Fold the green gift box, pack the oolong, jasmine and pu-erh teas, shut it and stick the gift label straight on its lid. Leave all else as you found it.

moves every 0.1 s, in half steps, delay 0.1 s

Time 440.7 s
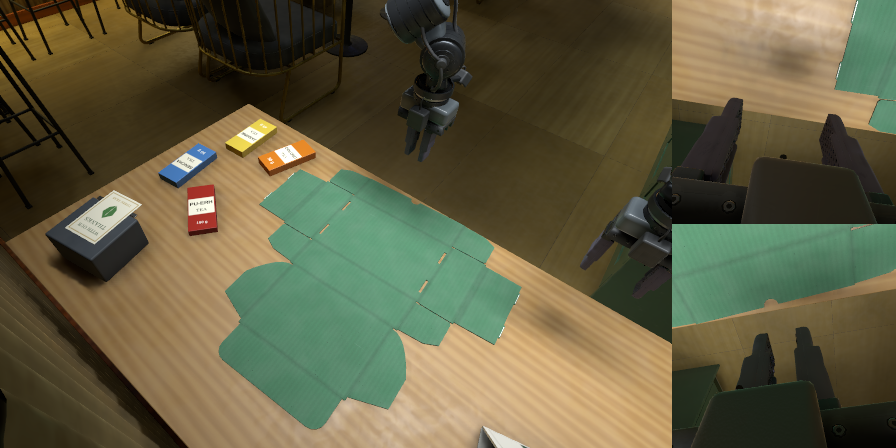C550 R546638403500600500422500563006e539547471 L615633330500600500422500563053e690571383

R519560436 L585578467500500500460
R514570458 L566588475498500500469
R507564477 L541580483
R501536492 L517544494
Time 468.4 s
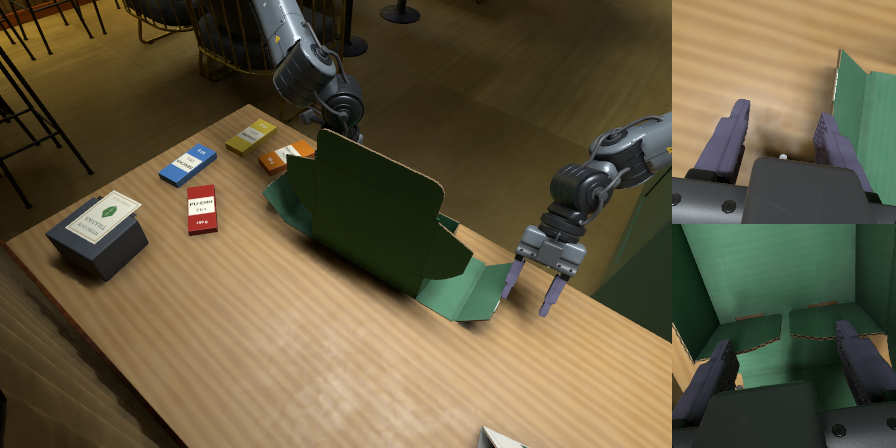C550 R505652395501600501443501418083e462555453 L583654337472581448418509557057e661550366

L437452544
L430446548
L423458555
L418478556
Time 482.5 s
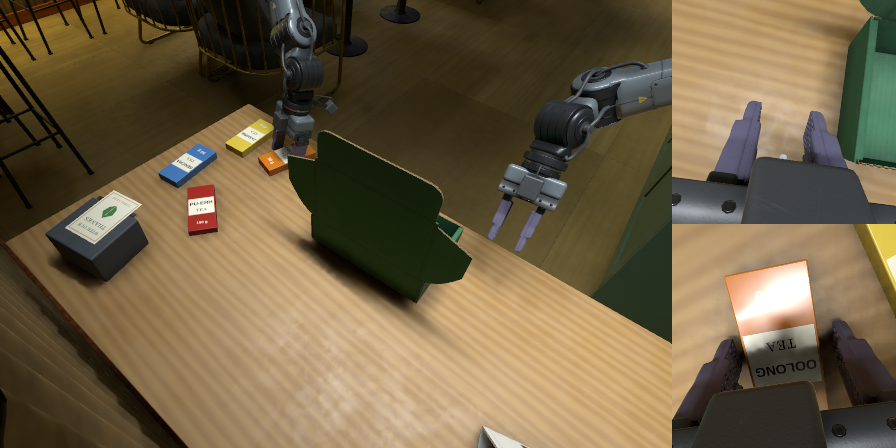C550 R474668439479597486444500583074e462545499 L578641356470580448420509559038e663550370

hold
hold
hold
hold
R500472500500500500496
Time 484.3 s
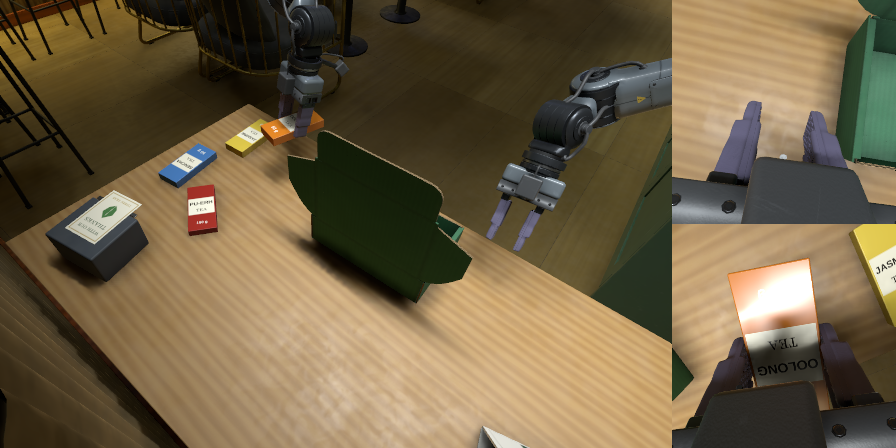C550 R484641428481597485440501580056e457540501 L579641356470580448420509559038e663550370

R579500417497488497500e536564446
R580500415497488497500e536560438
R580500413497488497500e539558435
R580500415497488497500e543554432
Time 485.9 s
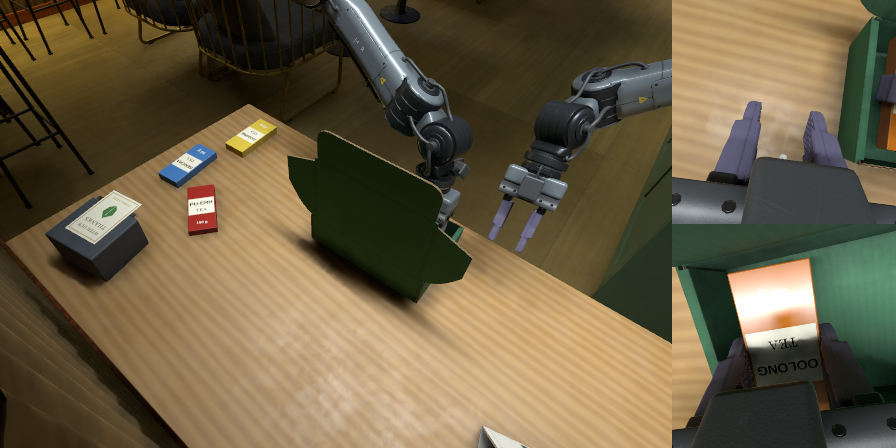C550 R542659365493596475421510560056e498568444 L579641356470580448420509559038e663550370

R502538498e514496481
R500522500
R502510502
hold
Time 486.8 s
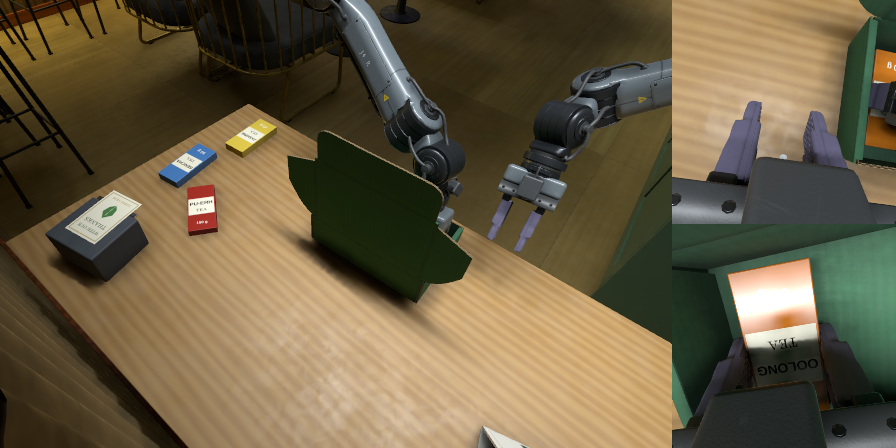C550 R543667364493596475421510560063e501567441 L578641356470580448420509559038e663550370

R500502502
hold
R500496502
R497464503
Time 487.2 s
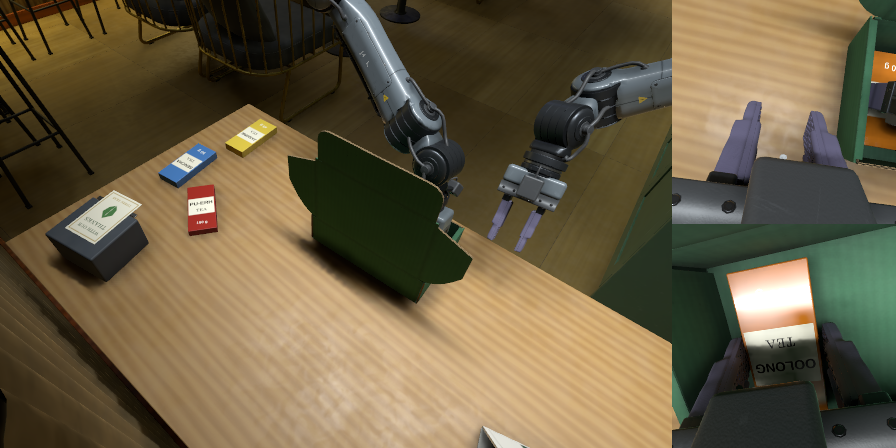C550 R543666364493596475421510560062e500567441 L579641356470580448420509559038e663550370

R494426507
R495400513
R493396523500500500516
R469434551502500502500
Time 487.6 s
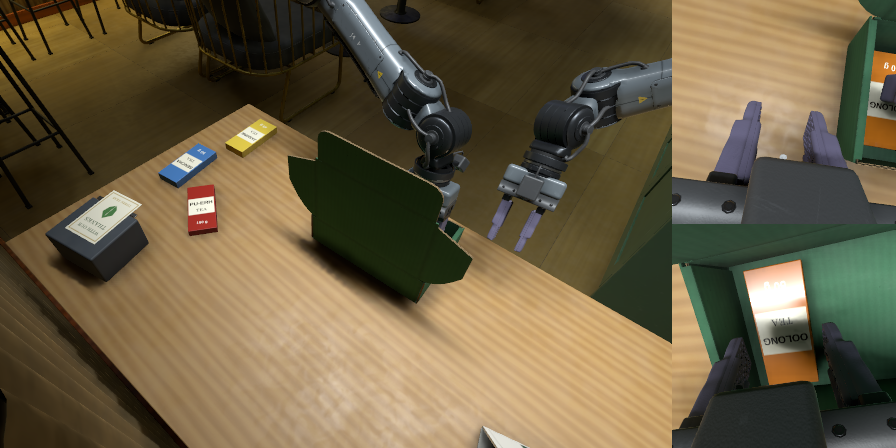C550 R542647367494596474421511560062e492568450 L579641356470580448420509559038e663550370

R440478579e434488568
R425498592502500502500e424480576
R423500594502500502500e428474579
R427500593503500503500e432466578
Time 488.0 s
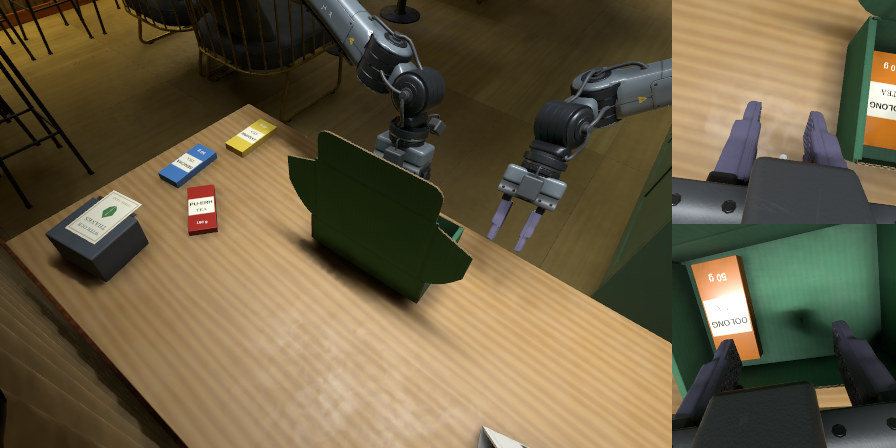C550 R525644389492597476421508560078e477564467 L578641356470580448420509559038e663550370

R427500591
R425500590502498502500
R425500592502498502500
R425500590502500502500e440438561
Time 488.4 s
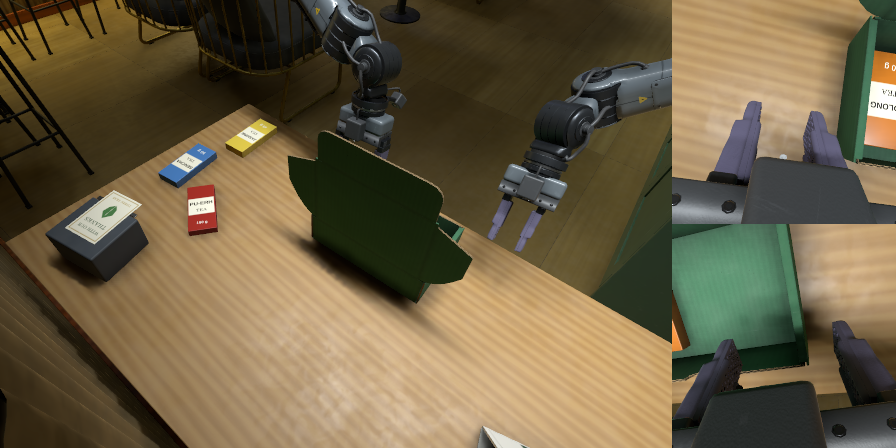C550 R510644407490597477420506560078e463553483 L578641356470580448420509559038e663550370

R427498591502500502500e444434553
R425498590502500502500
R427500593502500502500
R427500591502500502500
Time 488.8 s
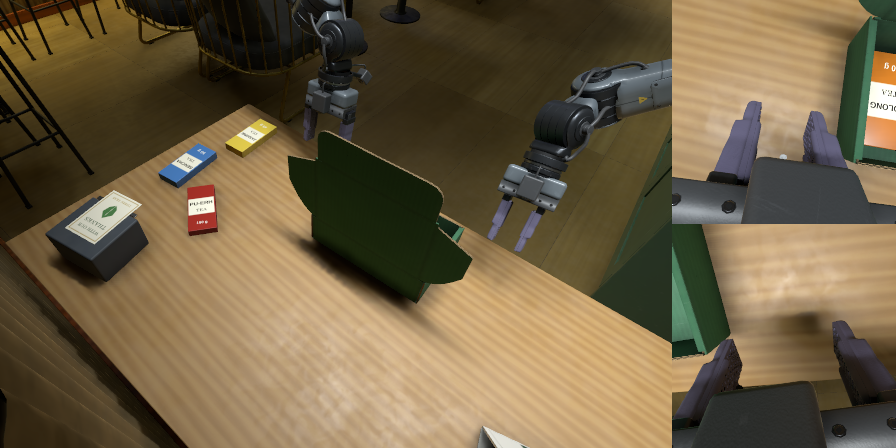C550 R494643427489597478420504560078e452538496 L578641356470580448420509559038e663550370

R425500590503498503500
R425500590
R427500593502500502500
R427498593502500502500
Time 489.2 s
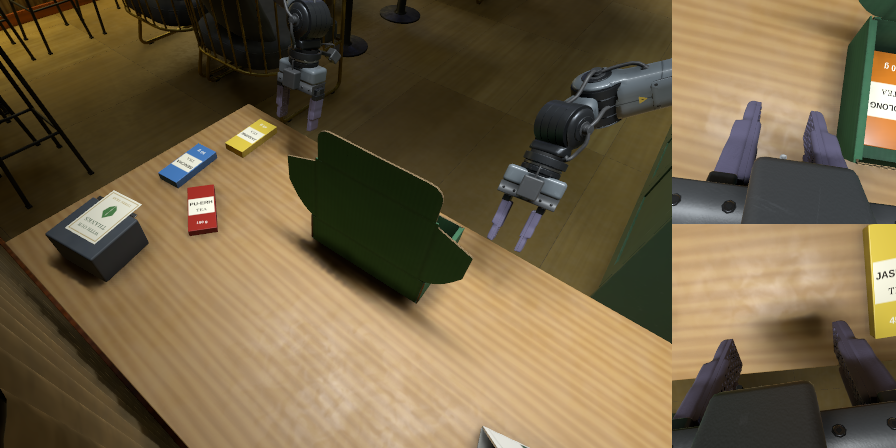C550 R477643448487597480419502559078e446522505 L578641356470580448420509559038e663550370

R425498590502500502500
R425500590502500502500
R431500585502500502500
R458500552
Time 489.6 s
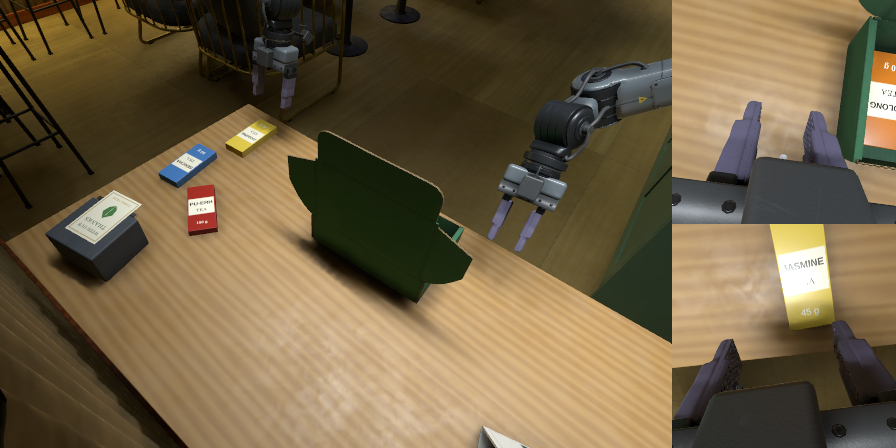C550 R461643468486597481419500559078e443508509 L578641356470580448420509559038e663550370

R488500516
hold
hold
R485528476
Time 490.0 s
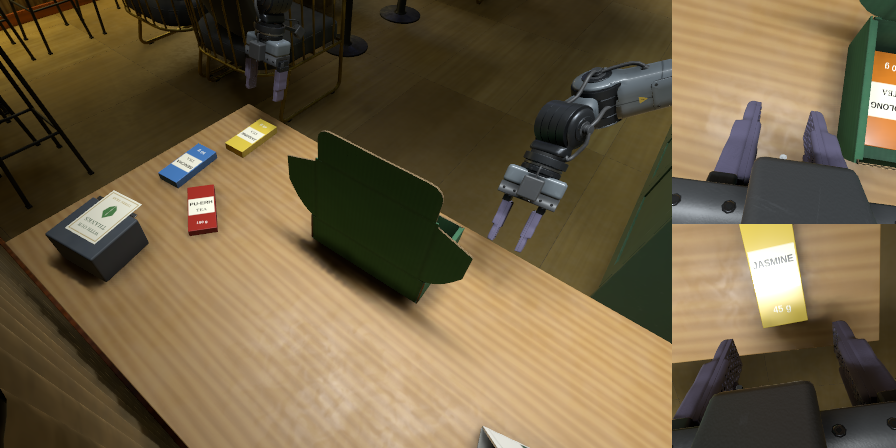C550 R460643470486597481419500559078e443507509 L579641356470580448420509559038e663550370

R473556455e505554477
R471564447
R471564453
R478566469
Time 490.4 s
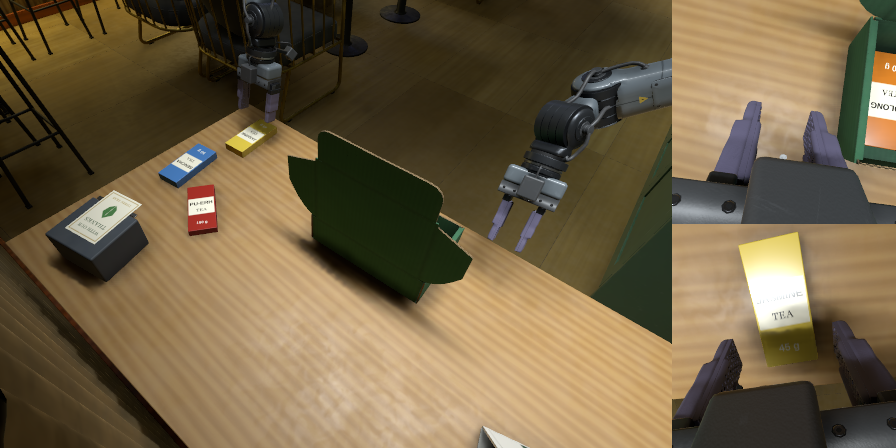C550 R453656460486597481419500559078e445520504 L579641356470580448420509559038e663550370

R486562479
R492548488
R495530495500500500476
R498514498
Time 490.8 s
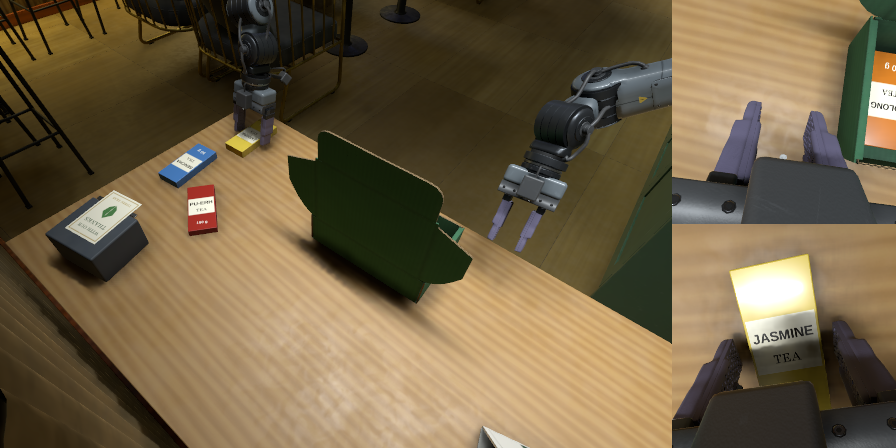C550 R451667457486597481419500559078e448530500 L579641356470580448420509559038e663550370

hold
hold
hold
hold
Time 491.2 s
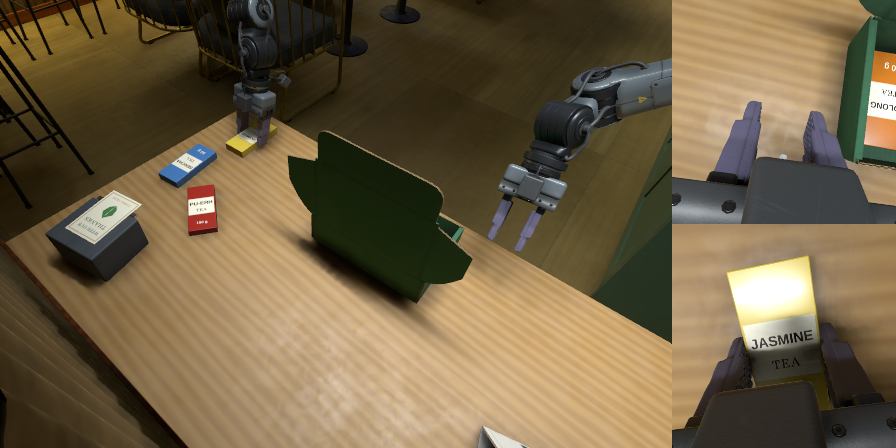C550 R451668456486597481419500559057e449530499 L579641356470580448420509559038e663550370

R500490500
R498448500500500500497
R498402502500500500497
R498380502500500500497
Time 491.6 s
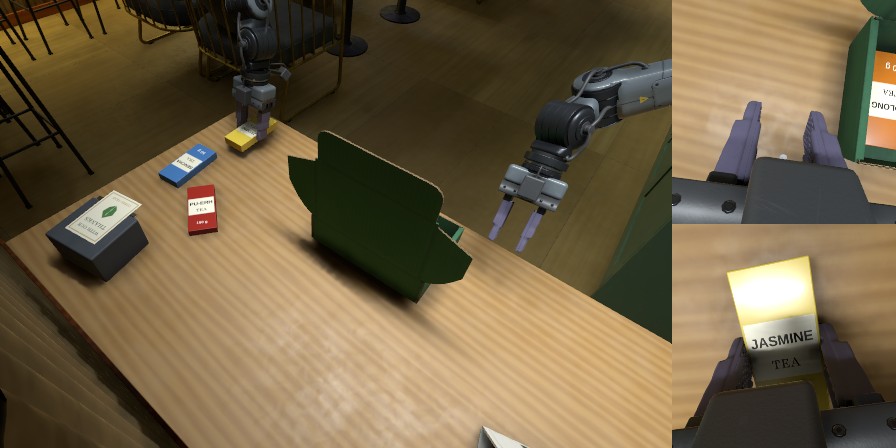C550 R451656456486597481419500559057e445521503 L579641356470580448420509559038e663550370

R500386500500500500497
R502430498
R502478498
hold
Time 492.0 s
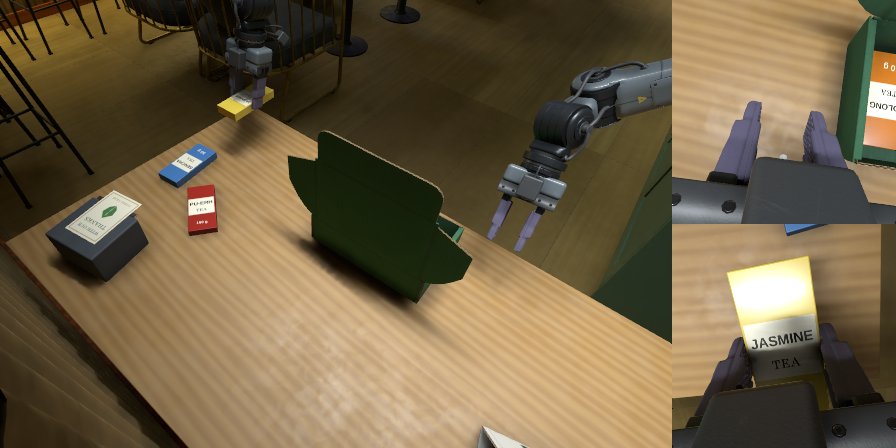C550 R451641456486597481419500559056e441508507 L578641356470580448420509559038e663550370

hold
hold
hold
hold
R532500464502500502500
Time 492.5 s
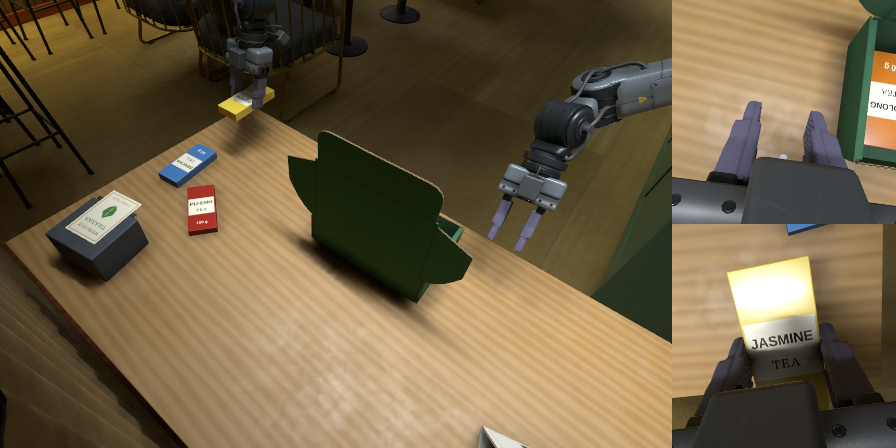C550 R451641456486597481419500559056e441508506 L579641356470580448420509559038e663550370

R566500428
R584502412502500502500e507564469
R581500417503502503500
R575500418503502505500
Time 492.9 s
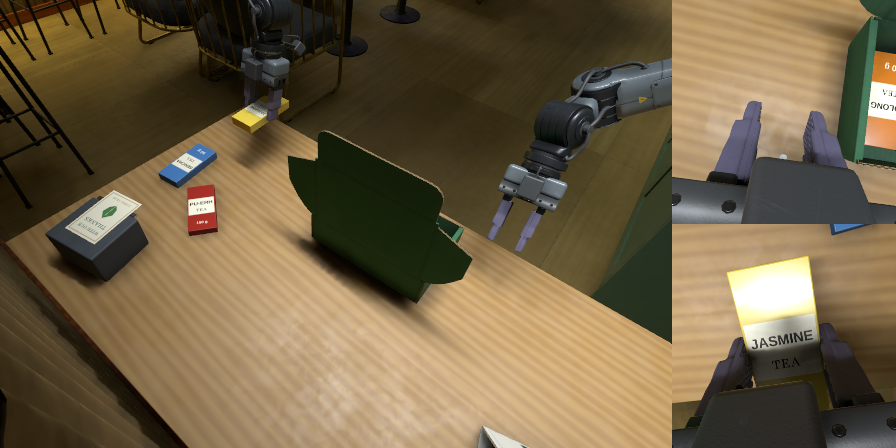C550 R467641440483597483420497559056e443521501 L579641356470580448420509559038e663550370

R577500416
R579500417502500502500
R577500418
R579502419502502502500
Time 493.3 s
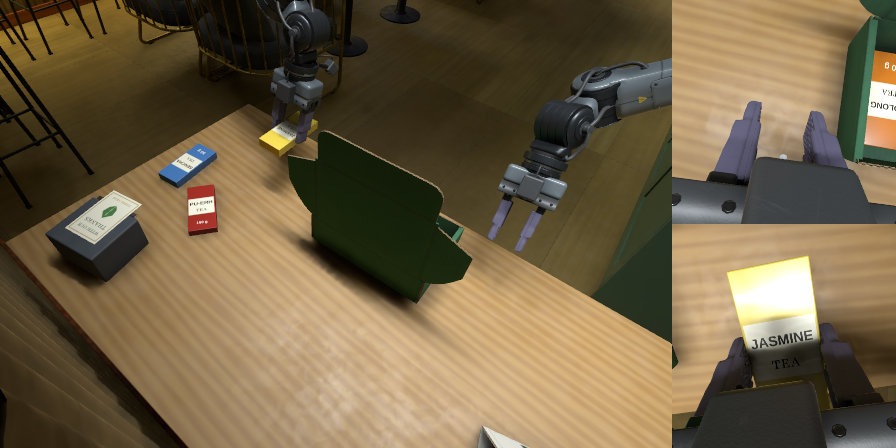C550 R482641423481597484420494560056e450538491 L579641356470580448420509559038e663550370

R579500419503502503500e552580438
R579500417503500503500e561576435
R575500416501500504500
R576502420502502502500
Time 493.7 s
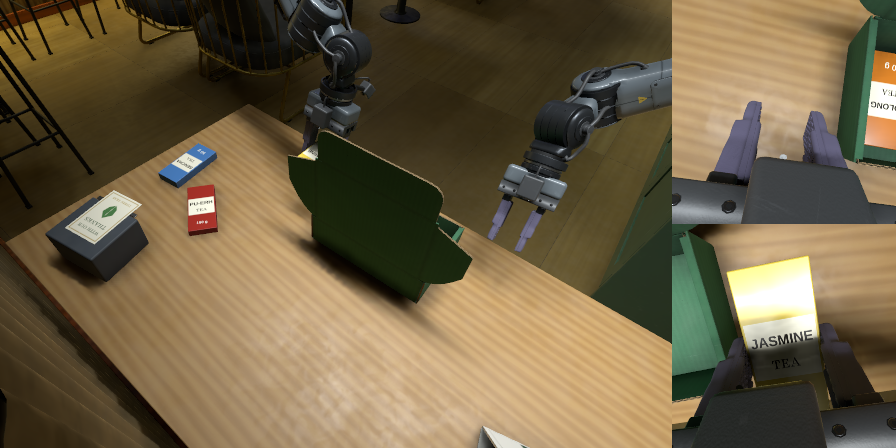C550 R500641405479597486421491560056e463555477 L578641356470580448420509559038e663550370

R574510422502502502500
R561534427502500502500
R542560437
R517574467
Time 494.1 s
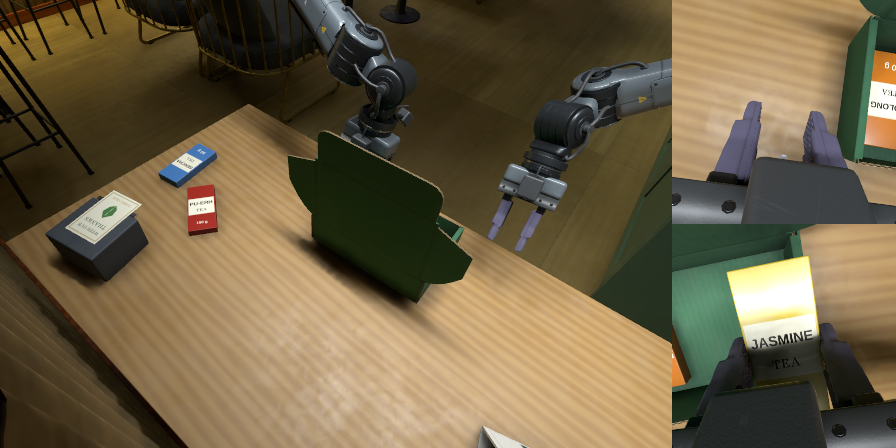C550 R514647388477596487421489561056e476564459 L579641356470580448420509559038e663550370

R500576492
R491568504e504498470
R493554505e505500477
R495536503
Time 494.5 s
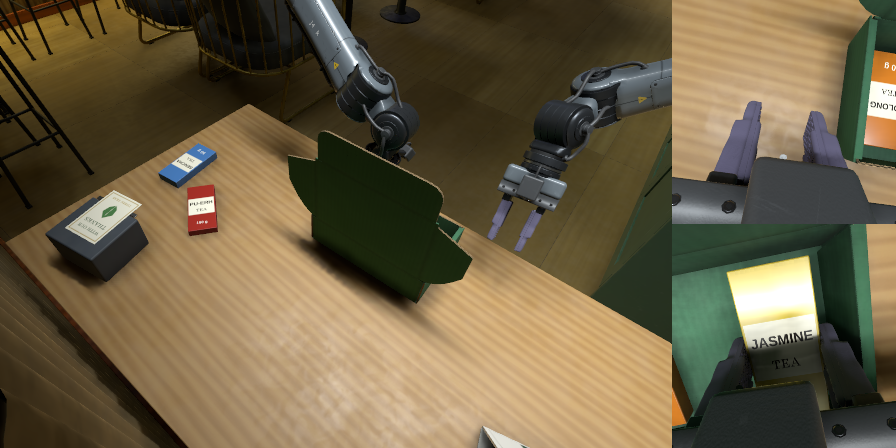C550 R515664386477596487421489561056e478564452 L578641356470580448420509559038e663550370

R499522504
R497510503
R500504502
hold
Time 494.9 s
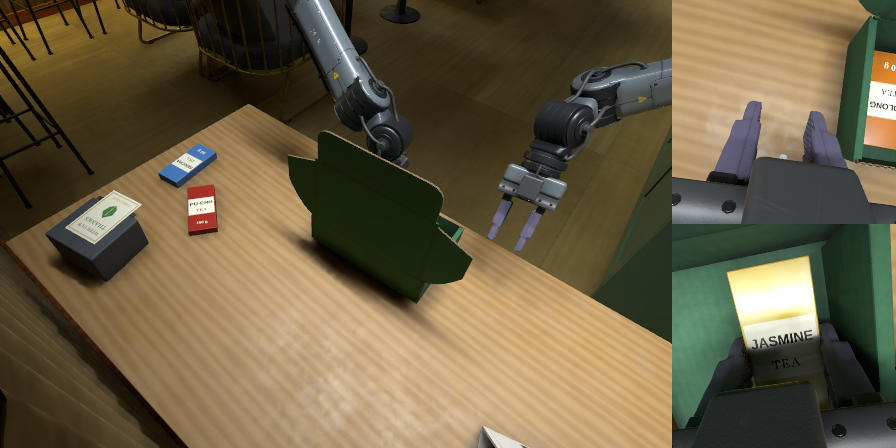C550 R514666386477596487421490561056e479564451 L579641356470580448420509559038e663550370

hold
R500504502502500500506
hold
hold
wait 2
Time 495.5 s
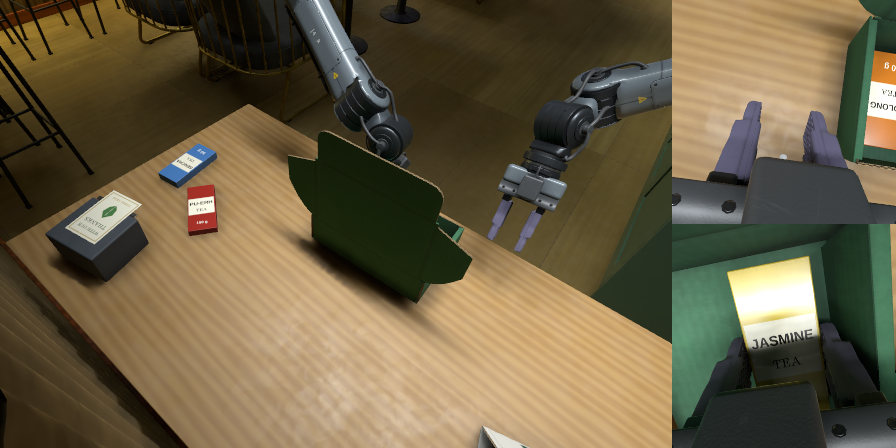C550 R514667386477597487421489561062e479564451 L578641356470580448420509559038e663550370

hold
R502480498
R505444497
R509412498
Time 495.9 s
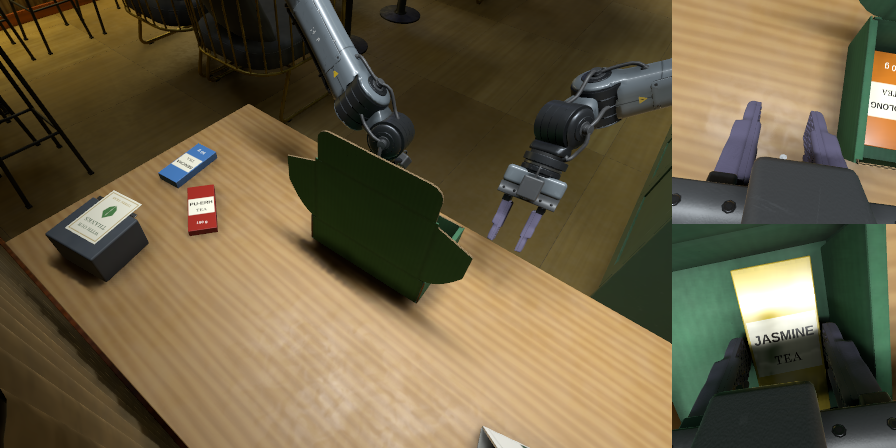C550 R515661386477597487421489561062e478564454 L579641356470580448420509559038e663550370

R516394501
R495412525500496500515
R451454559500488500500
R413488582500480500500e414450569
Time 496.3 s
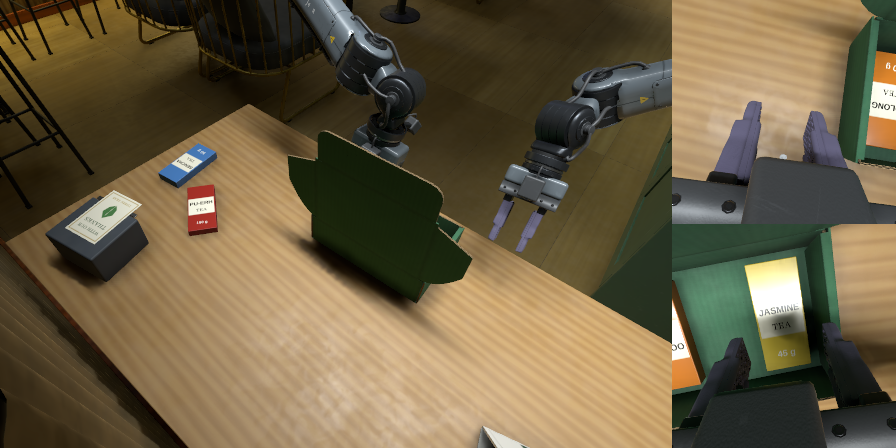C550 R512644392478597486419490557062e472562466 L579641356470580448420509559038e663550370

R403496581498478498500e403432561
R397498560499474496500e411426553
R388500535501468496500e426428541
R380500517501464496500e436430531
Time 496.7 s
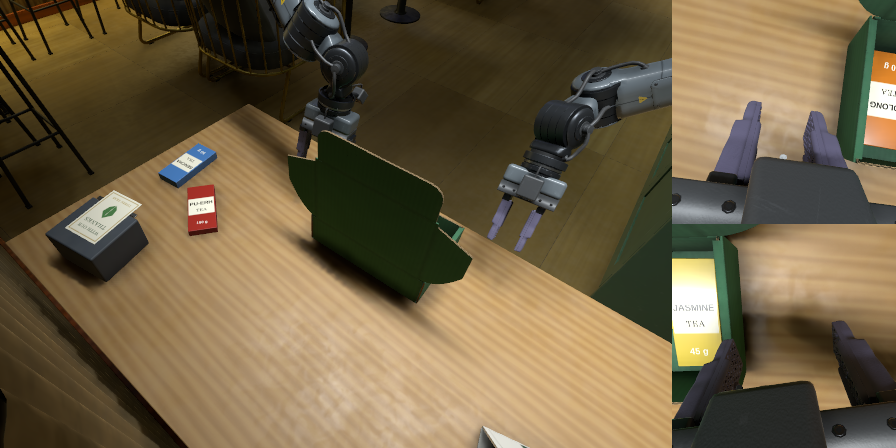C550 R489643405484597482408492539077e452546478 L579641356470580448420509559038e663550370

R377500511499464496500e444432525
R377500511499464496500
R377498511499462494500
R376498508499462494500
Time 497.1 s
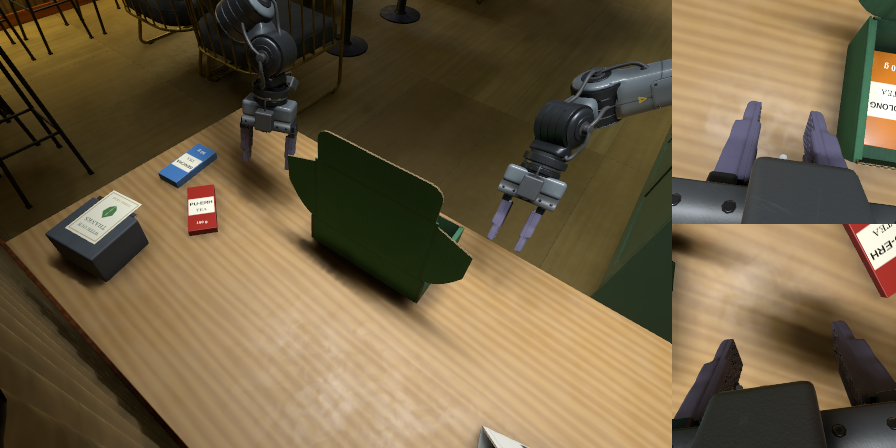C550 R462643408493597478401496511077e442532483 L579641356470580448420509559038e663550370

R377500509499464496500
R379500509499464496500
R377500511499462496500
R407498507499472496500
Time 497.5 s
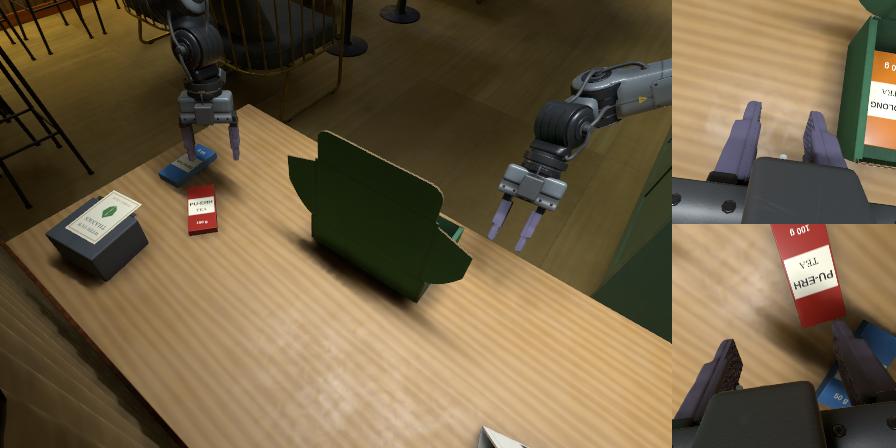C550 R434643410503597476402499482077e438525482 L579641356470580448420509559038e663550370

R458498503500488498500
hold
hold
hold
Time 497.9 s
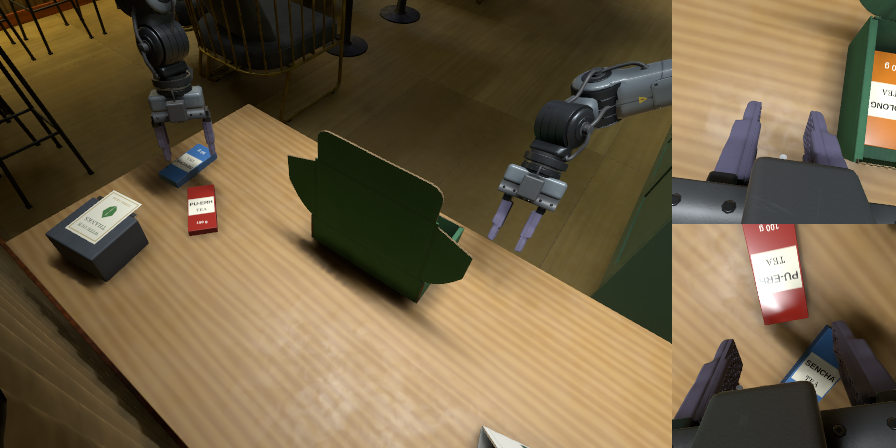C550 R429643410506597477403500477077e437525481 L579641356470580448420509559038e663550370

R506528473
R513558448e515546440
R519566439e521552429
R513564448e527550432
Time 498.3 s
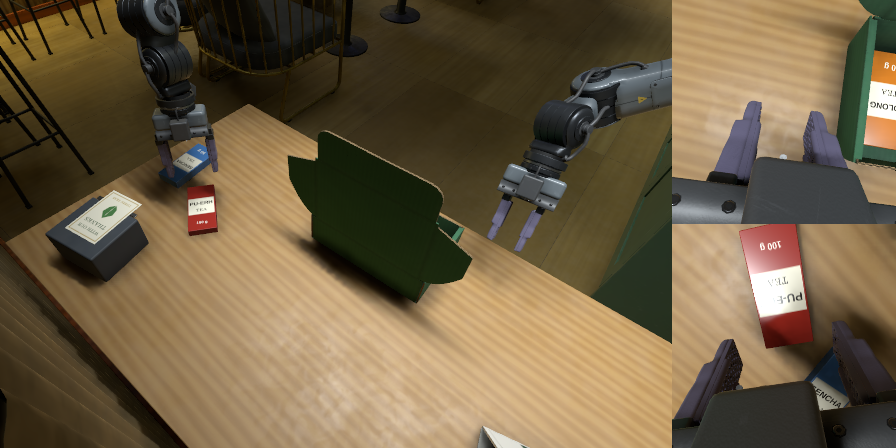C550 R431653401506597477403500477077e440533470 L579641356470580448420509559038e663550370

R510566463e530546437
R507564475
R505548487
R502530492500500502476
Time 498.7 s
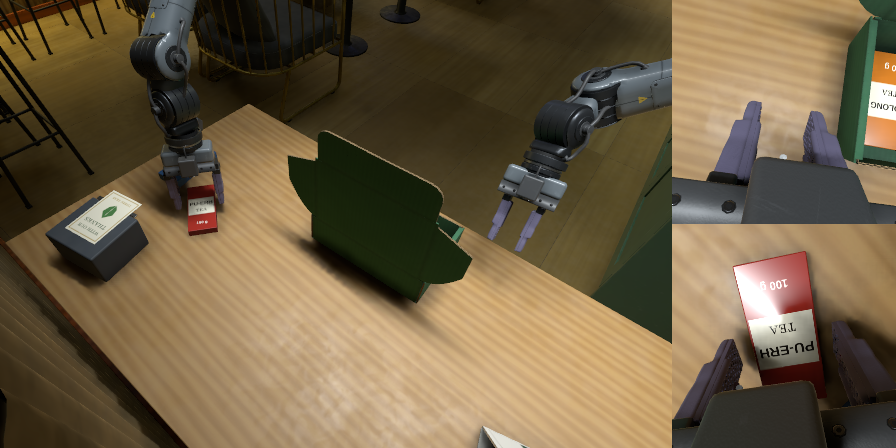C550 R433666395506597477403500477077e446542458 L579641356470580448420509559038e663550370

R500514498
R500504500
hold
hold
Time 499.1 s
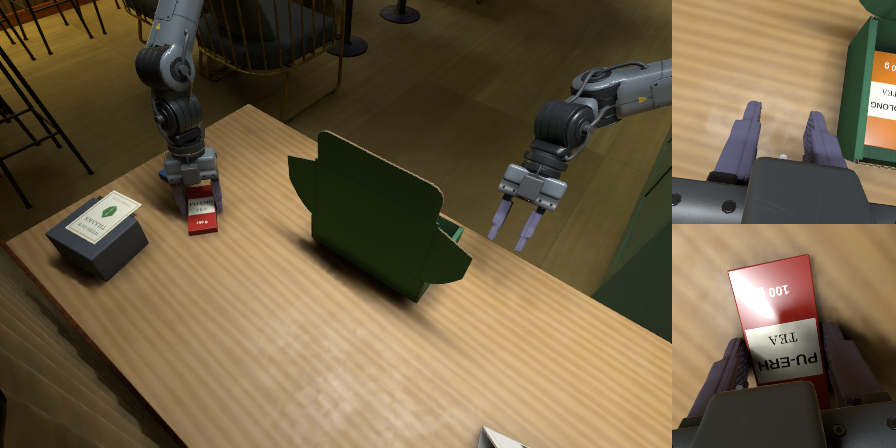C550 R433668395505597477403499477057e448543456 L578641356470580448420509559038e663550370

hold
R500492500
R500448500
R498400500
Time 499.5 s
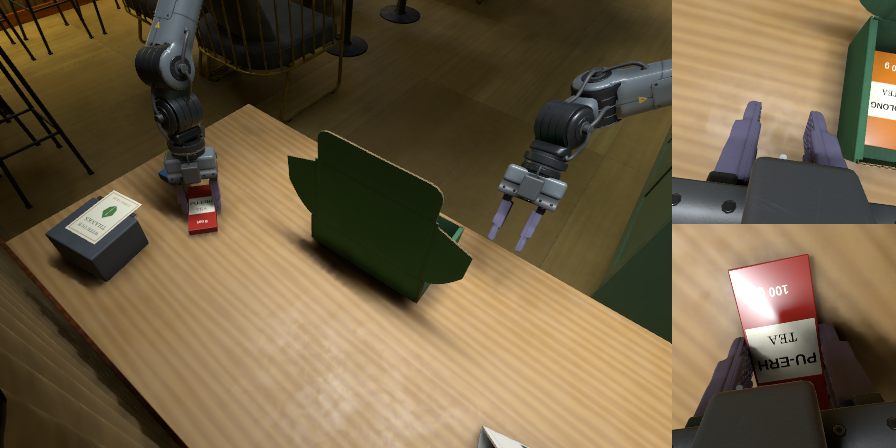C550 R433663395505597477403499477057e445540460 L579641356470580448420509559038e663550370

R496378501
R500384500
R500430498
R500476498
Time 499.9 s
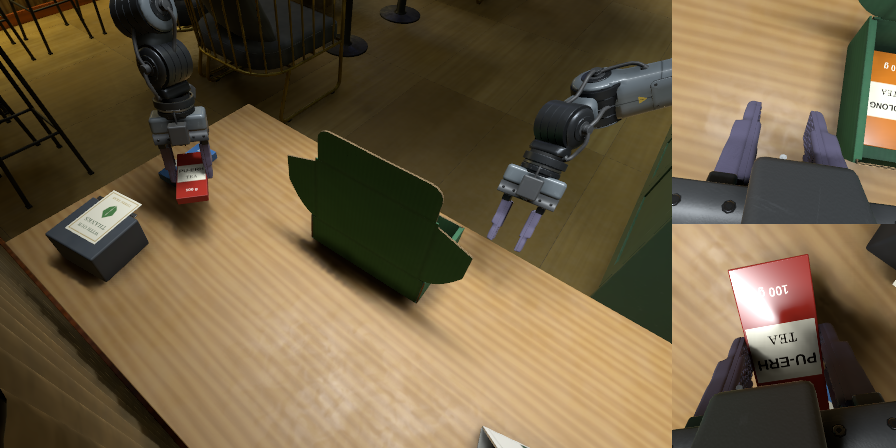C550 R432641395504597477403499477057e437529471 L578641356470580448420509559038e663550370

hold
hold
hold
hold
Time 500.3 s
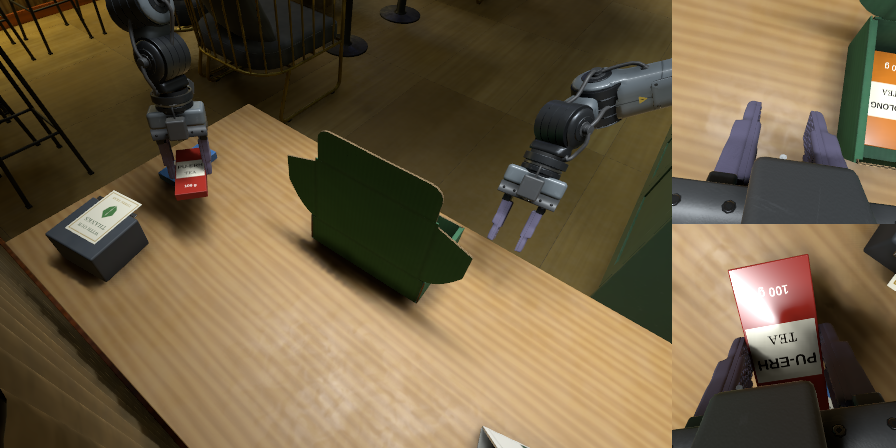C550 R433641395505597477403499477057e437529471 L579641356470580448420509559038e663550370

R548502512500516500500
R595504524500534500500e510506537
R616506531500540500500e514510538
R613504526498540500500e518518530
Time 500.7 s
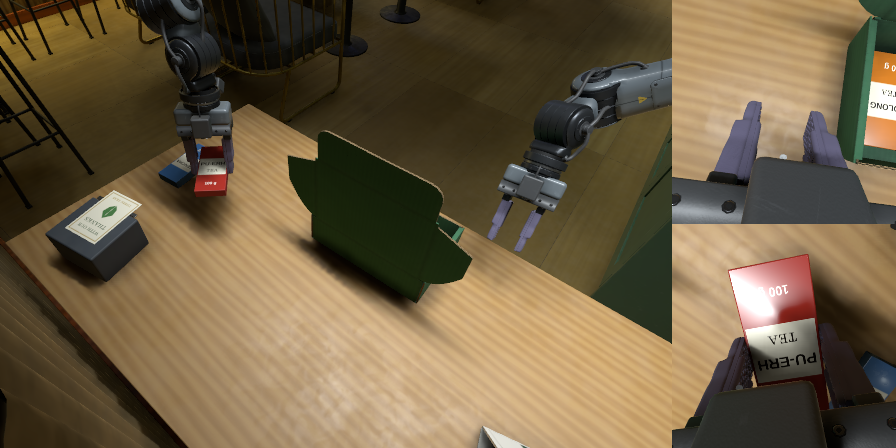C550 R449642399500597476400499497057e439530477 L579641356470580448420509559038e663550370

R611504526498540500500
R613504528500540500500
R615504529500538500500
R613504526500538498500
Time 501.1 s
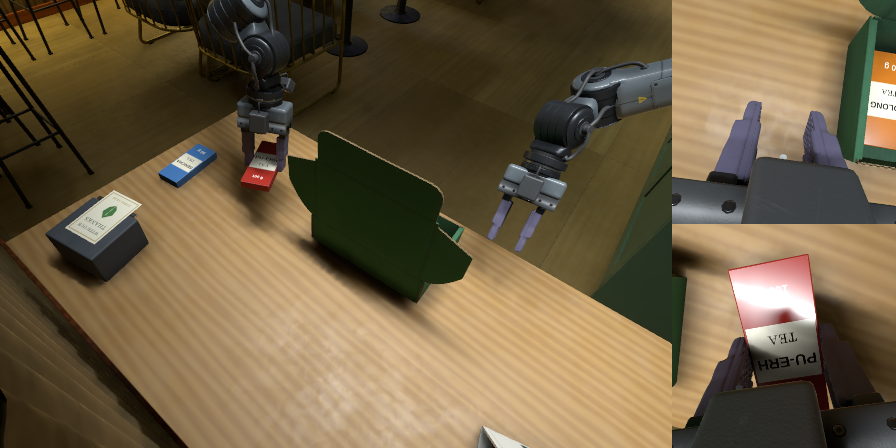C550 R474642405492597477404499528057e445537482 L579641356470580448420509559038e663550370

R609504517500536500500
R606502502500534500500e544550487
R600500472500524500500
R590498442500514500500
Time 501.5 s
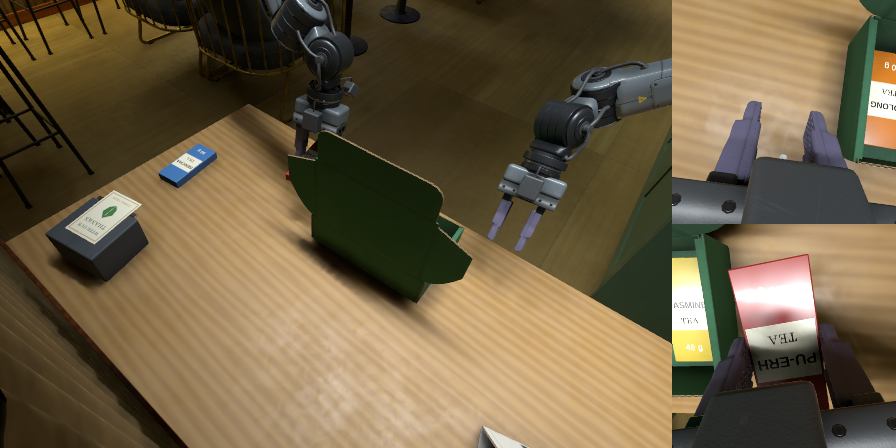C550 R498643405487597480414499551057e455548479 L579641356470580448420509559038e663550370

R590496425500512500500
R588496423498512500500
R588498425500510500500
R581506425500510500500
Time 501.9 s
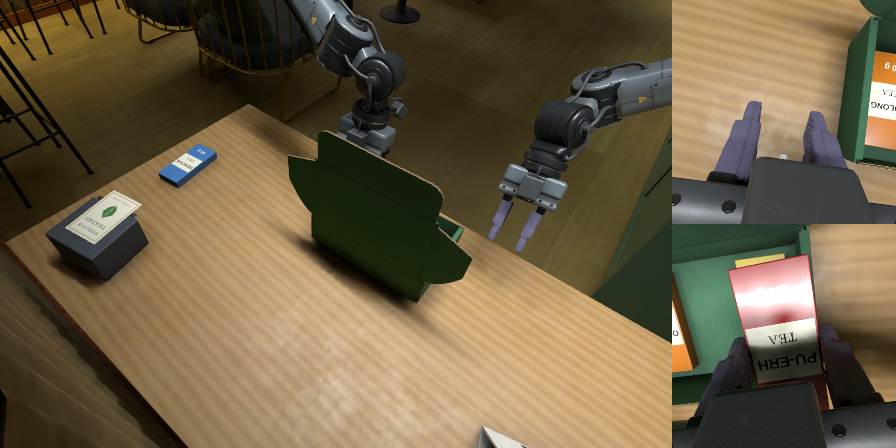C550 R517643388485597481419499558057e472561465 L579641356470580448420509559038e663550370

R568532429e557524416
R550558437e545512414
R525572460e532504437
R507576487e522502462
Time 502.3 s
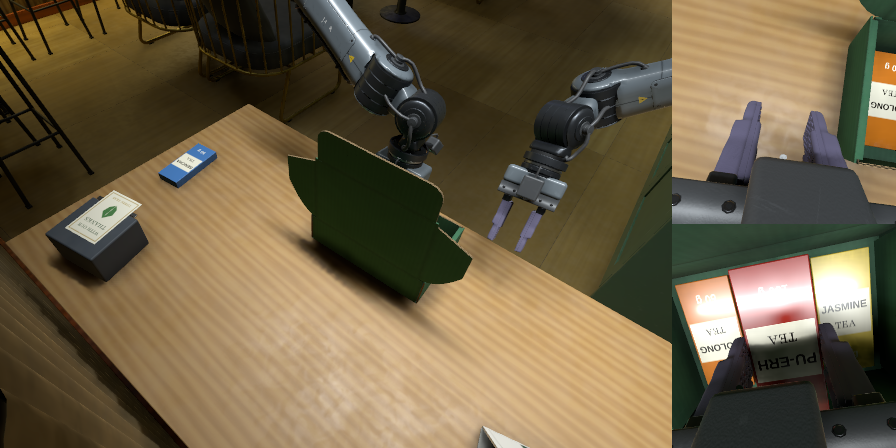C550 R529654375485597481420499561057e484565448 L579641356470580448420509559038e663550370

R496568501e516500475
R496554501e514502483
R498538500e513502488
R500522502500502500500e509502494
